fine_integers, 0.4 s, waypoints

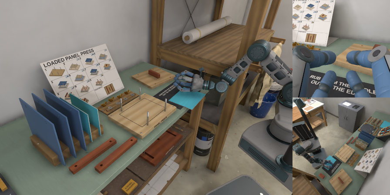R 624 251 85, 72 70 0, 49 -51 -70, 32, tips 0 -25 157, 25 0 158, 0 25 158, -25 0 158. Base. Camera -283 933 666, 75 -39 -54, -45 -89 2
62406,25077,8488,-17148,82,-12228,3174,0,-2532,15728,2527,0,15763,0,2541,15770,-2533,0,15759,0,0,0

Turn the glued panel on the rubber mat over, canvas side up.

62269,24987,8479,-17143,71,-12253,3137,0,-2548,15788,2502,0,15784,0,2516,15791,-2510,0,15781,-10168,358,-748
